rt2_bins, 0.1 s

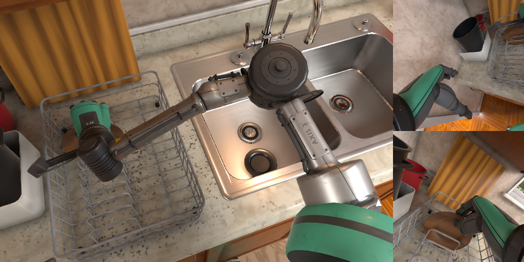R 617 -238 325, 37 -18 -91, 65 -64 40, 0, tips 16 42 123, 22 57 125, 5 57 124, -12 55 120, -27 55 108. L 443 103 452, 0 0 -100, -100 0 0, 96, tips 15 12 123, 21 -106 124, 4 -106 125, -13 -107 122, -28 -104 102. Camera 220 -18 914, 23 -47 -85, -90 -43 -1

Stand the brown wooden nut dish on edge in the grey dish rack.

0 128 128 128 128 128 128 249 128 126 128 128 129 128 128 129 128 128 130 128 128 129 128 128 128 128 128 128 128 0 128 128 128 128 128 128 128 128 128 128 128 128 128 128 128
